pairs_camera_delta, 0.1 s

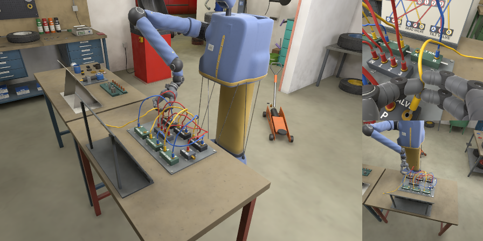R -136 -63 1534, -45 80 -39, -86 -26 44, 0, tips 0 -11 159, 15 8 161, -15 8 159. Base. Camera 830, 1 -86 -51

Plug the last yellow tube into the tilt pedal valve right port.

position x=+0 y=+4 z=+1 grip=+1 thumb thumb_x=+0 thumb_y=+4 thumb_z=-2 index index_x=+0 index_y=-4 index_z=-3 middle middle_x=+0 middle_y=-2 middle_z=-1 | base forward=+0 left=+0 turn_left=+0.0
